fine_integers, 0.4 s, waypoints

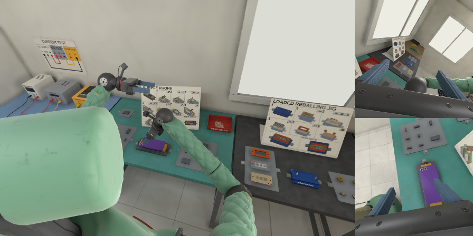R 625 216 176, -2 55 -83, 100 3 0, 89. L 688 189 465, 21 -97 -12, -91 -24 33, 110. Base. Camera 50 -183 916, 70 26 -67, 32 -95 -4
62542,21624,17599,-18552,-19120,-5591,8916,68796,18851,46529,15854,-8875,10655,11000,0,0,0

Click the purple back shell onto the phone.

done
